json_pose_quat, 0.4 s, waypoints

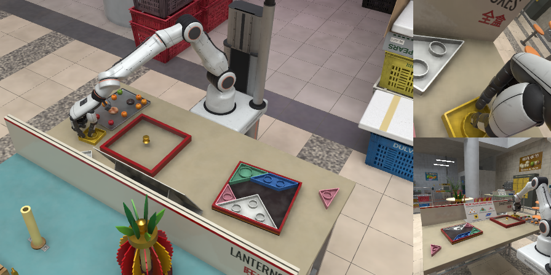R 684 -318 28, 0 0 -100, 71 -70 0, 0, tips 21 52 176, 23 81 178, 8 62 106, -14 57 94, -30 55 85. Base. Camera 1650 963 1348, -63 -41 -66, -56 83 2
{"arm": {"position": [0.684, -0.318, 0.028], "rotation": [0.000, 0.922, 0.387, 0.001], "gripper": 0.000, "thumb": [0.021, 0.052, 0.176], "index": [0.023, 0.081, 0.178], "middle": [0.008, 0.062, 0.106], "ring": [-0.014, 0.057, 0.094], "little": [-0.030, 0.055, 0.085]}, "base": [0.000, 0.000, 0.000]}

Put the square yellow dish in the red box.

{"arm": {"position": [0.684, -0.318, 0.022], "rotation": [-0.003, 0.920, 0.391, -0.003], "thumb": [0.021, 0.055, 0.176], "index": [0.023, 0.078, 0.178], "middle": [0.009, 0.062, 0.105]}}
